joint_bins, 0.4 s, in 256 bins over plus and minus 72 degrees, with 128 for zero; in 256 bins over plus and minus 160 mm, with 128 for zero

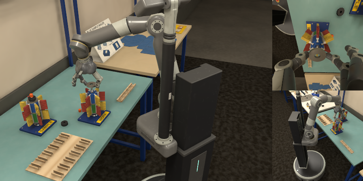R joints -5 11 44 103 -49 88 -2, 445 273 235, 16 -21 -96, 84 55 2, 52, tips 0 -39 176, 30 96 176, 0 36 178, -30 108 170. Torso joints 690. Base. Camera -800 831 986, 70 -49 -51, -58 -82 -1

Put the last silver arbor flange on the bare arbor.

131 130 133 130 127 125 132 62 128 128 128 128 128 128 128 128 128 128 128 128 128 128 128 128
